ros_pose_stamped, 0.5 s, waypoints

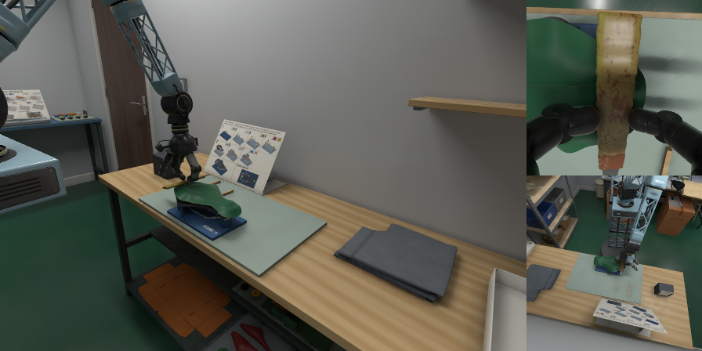R 603 14 124, -3 -12 -99, 13 98 -12, 25, tips 0 -25 157, 30 126 156, 0 23 161, -30 127 155. Base. Camera -36 -726 514, 79 50 -36, 55 -84 4
pose: {position: {x: 0.6034, y: 0.0138, z: 0.1242}, orientation: {x: -0.068, y: -0.996, z: 0.061, w: 0.009}}
gripper: {position: 0.0254}
thumb: {thumb_x: 0.0000, thumb_y: -0.0254, thumb_z: 0.1574}
index: {index_x: 0.0303, index_y: 0.1258, index_z: 0.1556}
middle: {middle_x: 0.0000, middle_y: 0.0233, middle_z: 0.1612}
ring: {ring_x: -0.0303, ring_y: 0.1266, ring_z: 0.1552}
base: {forward: 0.0000, left: 0.0000, turn_left: 0.000}

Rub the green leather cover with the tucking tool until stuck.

pose: {position: {x: 0.6043, y: 0.0133, z: 0.1111}, orientation: {x: -0.068, y: -0.996, z: 0.062, w: 0.008}}
gripper: {position: 0.0110}
thumb: {thumb_x: 0.0000, thumb_y: -0.0191, thumb_z: 0.1550}
index: {index_x: 0.0303, index_y: 0.1259, index_z: 0.1555}
middle: {middle_x: 0.0000, middle_y: 0.0107, middle_z: 0.1552}
ring: {ring_x: -0.0303, ring_y: 0.1268, ring_z: 0.1555}
base: {forward: 0.0002, left: 0.0000, turn_left: 0.000}
